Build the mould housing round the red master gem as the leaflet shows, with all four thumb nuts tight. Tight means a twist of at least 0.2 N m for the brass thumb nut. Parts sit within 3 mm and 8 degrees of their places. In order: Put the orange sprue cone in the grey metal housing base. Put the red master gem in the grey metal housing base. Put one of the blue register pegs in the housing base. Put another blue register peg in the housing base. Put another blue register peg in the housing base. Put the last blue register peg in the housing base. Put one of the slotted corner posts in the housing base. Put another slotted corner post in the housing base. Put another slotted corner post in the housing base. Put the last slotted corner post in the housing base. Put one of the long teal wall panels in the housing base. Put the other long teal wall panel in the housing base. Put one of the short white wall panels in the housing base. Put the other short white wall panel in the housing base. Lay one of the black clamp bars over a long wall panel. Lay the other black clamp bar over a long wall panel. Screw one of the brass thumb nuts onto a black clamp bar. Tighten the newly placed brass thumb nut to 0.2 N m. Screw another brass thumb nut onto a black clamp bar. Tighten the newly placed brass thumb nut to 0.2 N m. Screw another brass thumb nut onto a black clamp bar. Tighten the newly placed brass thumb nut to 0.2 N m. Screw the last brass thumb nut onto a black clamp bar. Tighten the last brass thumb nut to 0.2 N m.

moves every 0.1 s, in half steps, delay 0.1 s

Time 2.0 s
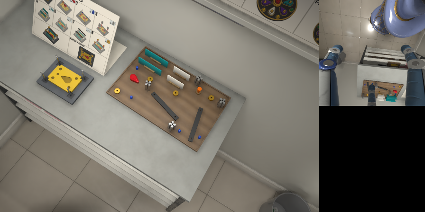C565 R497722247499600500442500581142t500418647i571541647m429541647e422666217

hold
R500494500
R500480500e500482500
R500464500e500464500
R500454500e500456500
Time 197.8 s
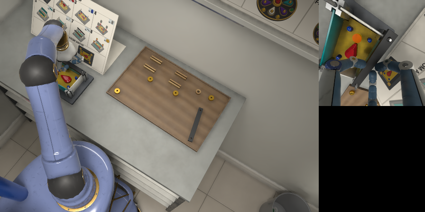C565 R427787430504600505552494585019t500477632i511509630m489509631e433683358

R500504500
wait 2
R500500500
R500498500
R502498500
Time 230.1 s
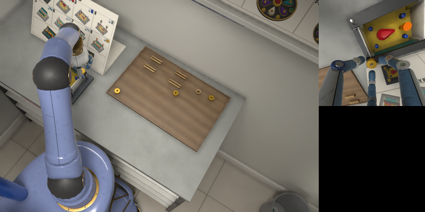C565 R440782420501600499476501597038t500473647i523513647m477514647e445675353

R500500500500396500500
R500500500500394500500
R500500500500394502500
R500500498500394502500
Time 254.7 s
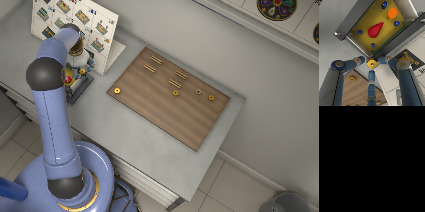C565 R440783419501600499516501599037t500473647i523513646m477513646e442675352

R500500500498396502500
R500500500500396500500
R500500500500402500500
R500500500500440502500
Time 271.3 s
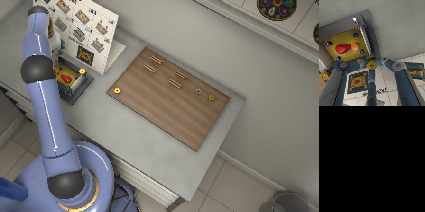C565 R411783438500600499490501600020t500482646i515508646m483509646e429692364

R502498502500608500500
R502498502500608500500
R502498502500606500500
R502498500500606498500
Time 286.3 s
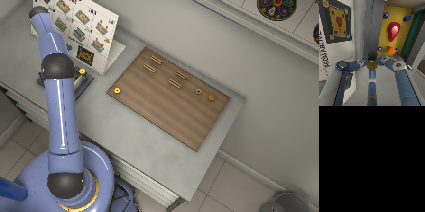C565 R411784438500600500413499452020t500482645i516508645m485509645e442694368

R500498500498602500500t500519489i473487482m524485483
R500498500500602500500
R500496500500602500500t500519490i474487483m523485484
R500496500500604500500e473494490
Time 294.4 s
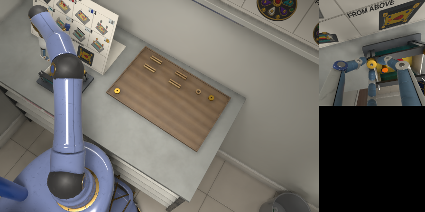C565 R411783438500600499525499403031t500477647i520512646m479512646e448697370

R500502500500518500500t500504500i497498500m504498500
R500500500500536500500i497498500m504498500
R500500498500566500500t500503499i498499499m502499499
R500500498500594500500t500509496i490495495m510494495
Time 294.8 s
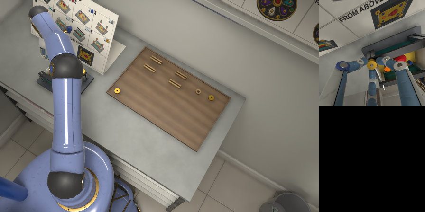C565 R411784438500600499504499400024t500480647i518510646m483511647e447697370

R500500500500606500500t500516492i482491490m517489490
R500498500498608500500t500517491i482490489m518488489
R500498498498608500500
R500498498500608498500t500516492i482489490m518488489
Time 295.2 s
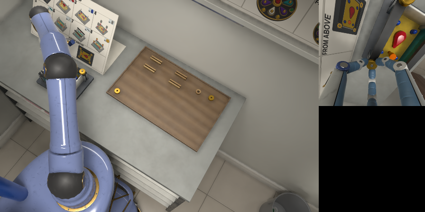C565 R411784438500600499431499428020t500482646i516509645m485510645e443695369

R500498498500608498500t500517491i481489489m519487488
R500498500498608500500t500518491i481488488m520487487
R500498500498610500500
R500498500500610500500
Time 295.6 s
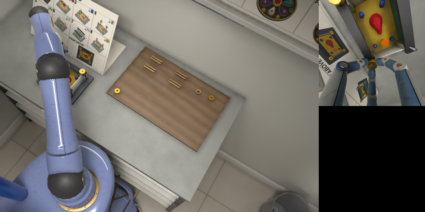C565 R411784438500600499400500503020t500482646i516509645m485510645e439693367

R500498498500608500500i481489489m519487488
R500498498500608500500e471494490
R500498500498608500500
R500498500498608500500
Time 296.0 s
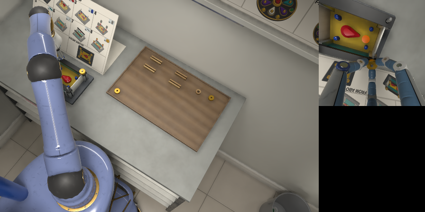C565 R411784438500600499428500569020t500482646i516509645m485510645e433692366

R500498500500608500500
R500498500500608498500
R500498500500608498500t500517492i482489489m518488489
R500498500500608500500
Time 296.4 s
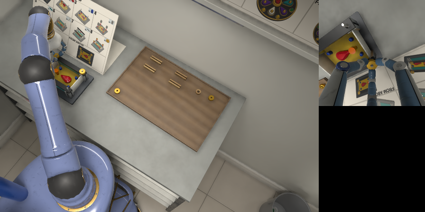C565 R411784438500600499513501599020t500482646i516509645m485510645e428692364

R500498498500608500500
R500498500500608500500
R502498500500608500500t500516492i483490490m517488490
R502498500500608500500t500515492m516488490
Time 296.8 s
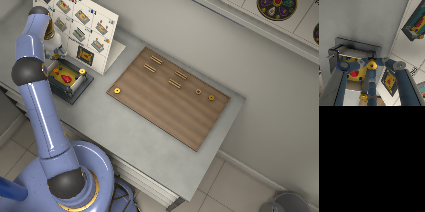C565 R411784438500600499576501566020t500482646i516509645m485510645e423693363

R500498500500608498500
R500498498500610498500i484491490
R500498498500610500500
R502498500500608500500
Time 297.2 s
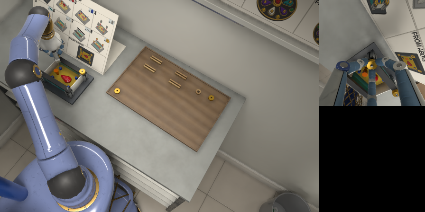C565 R411784438500600499597500477020t500482646i516509645m485509645e418694362

R502498500500608500500t500516492i483489490
R500498500500608500500t500517491i482489490m518488489
R500498498498608498500
R500498498498600498500e475514494
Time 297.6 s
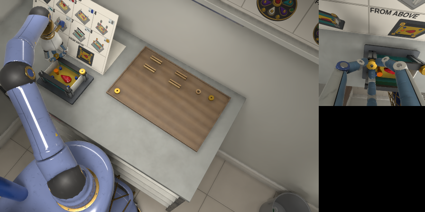C565 R411784438499600499558500418020t500482646i516509645m484509645e414696361

R500498500500562500500
R502498500500522500500
hold
hold
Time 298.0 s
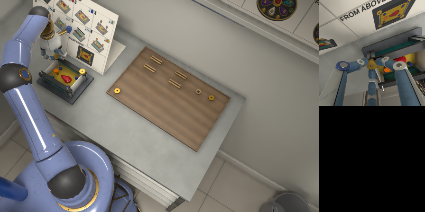C565 R411784438500600499513499401020t500482646i516509645m484509645e411698361

Rt500513494i487491492m514490492
Rt500504498i495497498m505497498
R500496498500494500500t500499500i501500500m499500500
R500494498500486500500t500499500i501501500m499501500
R500494500500472500500t500499500i502501500m499501500
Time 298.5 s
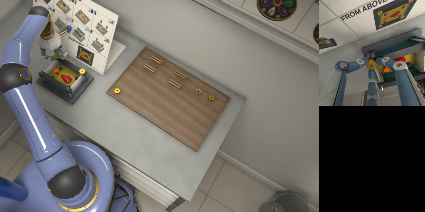C565 R411784438500600499515499401023t500480646i516509646m483510646e411698360

R500492500500454500500t500498500i502501500m499501500
R500496498500428500500t500495500i504502500m496502500
R500498498500406500500t500495500i504502500
R500498500500396502500t500496500i504502501m496502500
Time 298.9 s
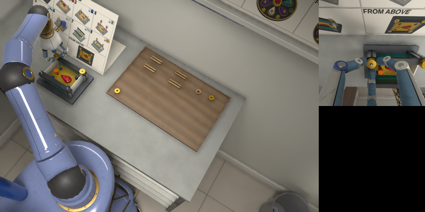C565 R411783438500600499557499418030t500476646i520511646m480511646e413696361

R500500500500396502500i503502501
R500500500502394500500
R500498500502396500500
R500498500500396502500
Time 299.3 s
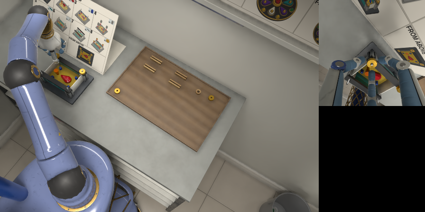C565 R411783438500600500599500485036t500474646i523513646m477513646e418694361

R500500500500396502500
R502500500500396500500
R500498500500396500500
R500498500500396500500e516498504
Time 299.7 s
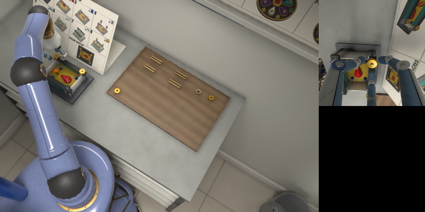C565 R411783438500600499585500552037t500474646i523513646m477513646e423692363

R500500500500396500500
R500500500500396502500
R500498500500396502500
R500500500500396500500
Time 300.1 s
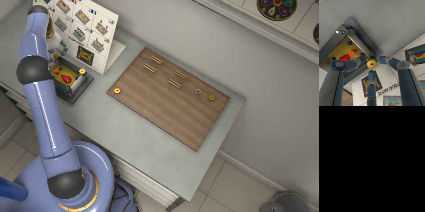C565 R411783438500600499512501599037t500474646i523513646m477513646e427692364

R500500500500396500500
R500500500500396500500
R502500498500396500500
R500500498500394502500
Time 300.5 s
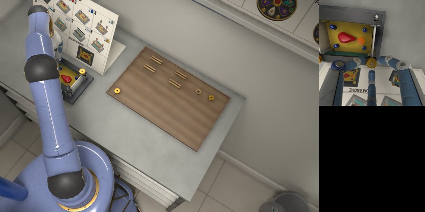C565 R411783438500600499437501577037t500474646i523513646m477513646e432692365

R500498500500404502500
R500498500500440500500
hold
R500500500500498500500
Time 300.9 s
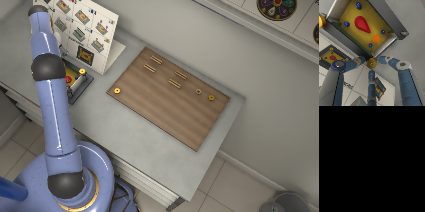C565 R411783438500600499405500532037t500474646i523513646m477513646e436692366

hold
Rt500502500i498499500m501499500
R502506500t500508500i493496500m506497500
R502510500t500507500i495497500m505497500
R502506500t500508497i489494495m511494496
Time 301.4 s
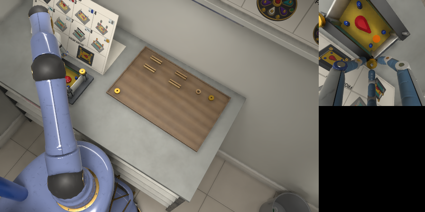C565 R411784438500600499405500531029t500478647i520511647m480511646e436693366

Rt500501500i499499500m501500500
R500500500500502500500t500502499i496498499m503499499
Rt500515493i482489490m517490490
Rt500526485i469482477m531482478
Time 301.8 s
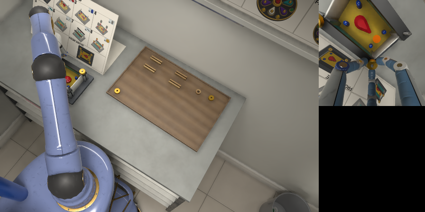C565 R411784438500600499405500532023t500481646i517510646m483510646e436693367

R500498500500508500500t500529481i465480470m535480471
R500498500500544500500t500528482i465480471m534480472
R500498500500582500500m533480473
R500498500500598500500
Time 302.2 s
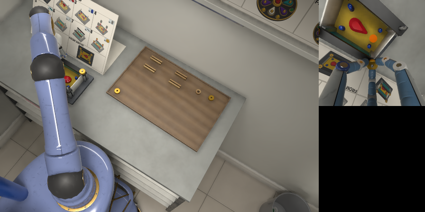C565 R411784438500600499415501553019t500483645i516508645m485510645e435693367

R500498500500602500500
R500496500500602498500
R500496500500602498500
R500498502500600500500e473500492
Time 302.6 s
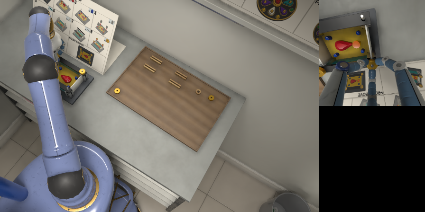C565 R411784438500600499477501597019t500483645i516508645m485509645e431692365

R502498502500600500500
R502496500500594500500
R502496500500590500500
R502498500500584498500
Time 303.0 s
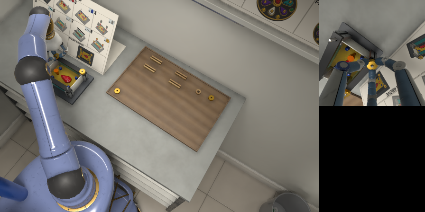C565 R411784438499600499549501587019t500483645i516508645m485509645e425693364

R502498500500578498500i464482471m532479473
R502496500500572500500
R504496501500566500500
R502498500500560500500
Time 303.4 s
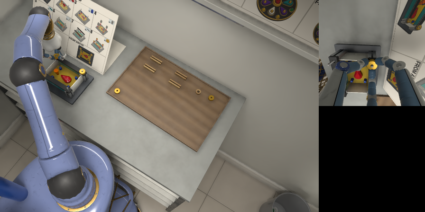C565 R411784438500600499589501546019t500483645i516508645m485509645e422693363

R502498498500556500500
R502496498500550500500
R502496500500544498500i463484471m530478473
R502498500500526498500
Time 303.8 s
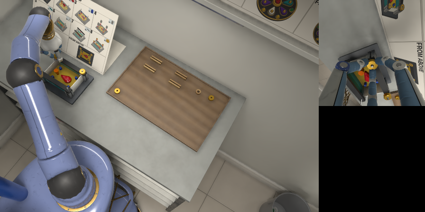C565 R411784438499600499600501507019t500483645i517507645m486510644e420693362

R502498500500508500500
hold
Ri462485471m529476474
R502496500500502500500
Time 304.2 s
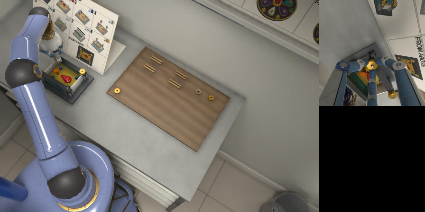C565 R411784438500600499600500499019t500483645i517507645m486510644e419694362

R502496498500516500500
R502498498500532500500
R502498498498538500500
R502496498498536500500
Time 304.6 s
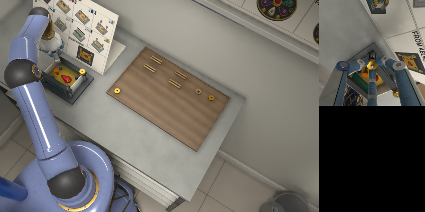C565 R411784438500600500599500487019t500483645i517508645m486510645e418694362

R503496496500532500500i462486470m529476473
R503498496500530500500
R503498496500528500500
R503496496500528500500
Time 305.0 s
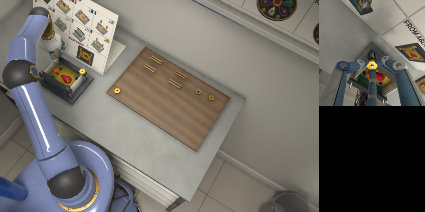C565 R411784438499600499592500461019t500483645i517507645m486510645e417694361

R503496496498526500500
R503498496498524500500t501528483i461487471m528474474
R501498496500516500500
hold
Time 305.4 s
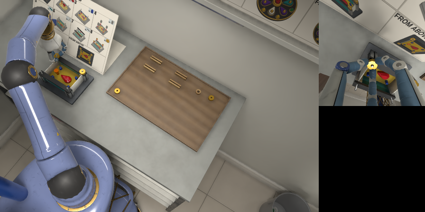C565 R411784438499600499584500446019t500483645i518507645m487510645e416695361

Rt501528482i460489470
hold
Rt501522488i467488478m524480481
Rt500508497i488497495m508492495
Rt500499500i500500501m499500500
R502498498t500499500i500501500m499500500
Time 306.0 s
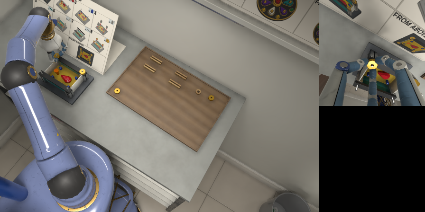C565 R411784438499600500583500445021t500482646i519506646m487511645e416695361

Rt500499499i500501499m498500500
Rt500499499i500502499m498501500
R500496498t500496500i503504500m495502500
R500480498t500494501i503506501m494502501
R500464500500498500500m494501501
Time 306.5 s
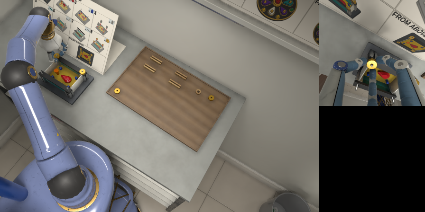C565 R411784437500600499583500444027t500478646i521508646m484512645e416694361

R507456497500490500500
R517456492498480500500m497500501
R530468486498472498500
R543486480500462498500
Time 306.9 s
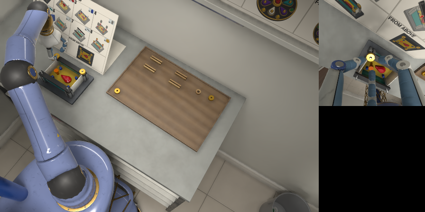C565 R413775437500600499587500451036t500473646i523513647m478513646e418690359

R556500474500446500500
R567508469500434500500
R569512468500428500500e534470487
R567512469498424500500
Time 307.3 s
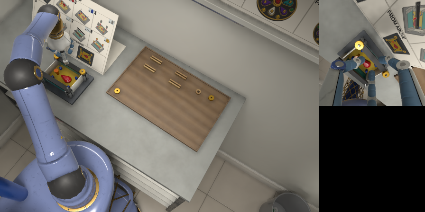C565 R423774432500600499598500482037t500473647i523513647m477513647e424682355

R565510471498420498500
R565510471500420500500
R561508471500422500500
R561508473498420500500
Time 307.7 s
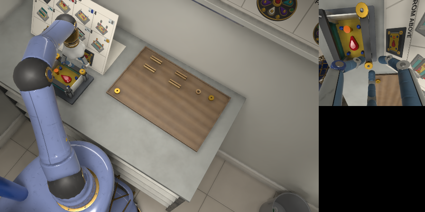C565 R439777424500600500588500547037t500473647i523513647m477513647e433676352

R561510473498420500500
R561510473500420500500
R563510471500420500500
R567512469500422500500
